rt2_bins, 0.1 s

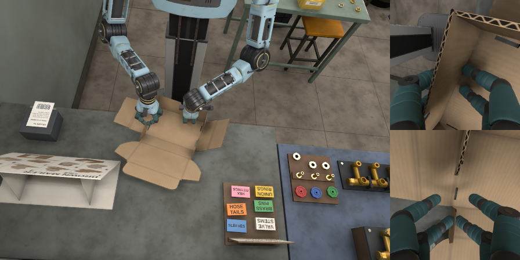R 410 -133 68, 11 -2 -99, 10 99 0, 40, tips 19 -28 131, 19 28 131, -19 6 128, -19 -8 128. L 338 37 26, -28 -3 -96, 96 7 -28, 17, tips 19 17 131, 19 -16 130, -19 -21 131, -19 14 130. Base. Camera 946 -26 1062, -45 8 -89, -5 99 12

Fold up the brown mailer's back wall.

0 129 129 129 129 126 132 164 128 128 128 128 128 128 128 128 128 128 128 128 125 128 128 130 129 126 255 128 121 124 128 138 120 128 137 120 128 119 120 128 128 128
